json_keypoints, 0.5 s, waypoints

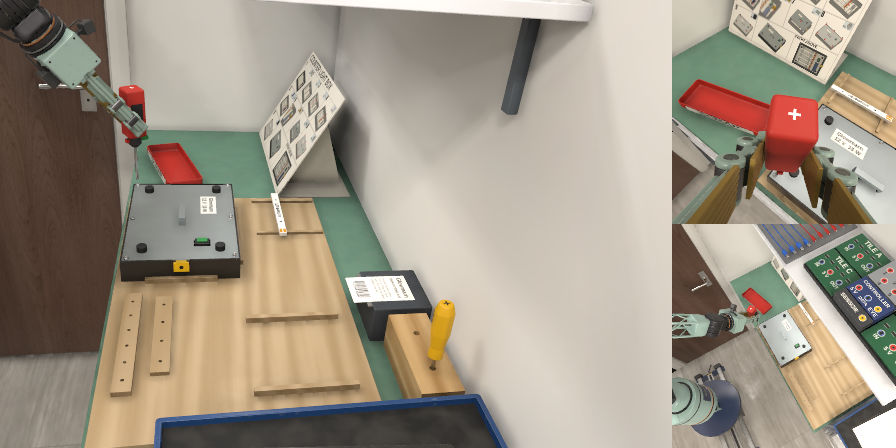R 694 135 220, 55 30 -78, 50 -87 1, 41. Base. Camera 834 -1203 739, 22 84 -49, 98 -19 10
{"arm": {"points": [628.1, 99.1, 313.9, 678.8, 161.9, 220.0, 709.2, 108.7, 220.8]}, "base": [0.0, 0.0, 0.000]}

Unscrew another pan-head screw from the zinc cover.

{"arm": {"points": [627.8, -8.9, 316.5, 681.3, 49.8, 222.9, 706.8, 4.8, 223.5]}, "base": [0.0, 0.2, 0.000]}
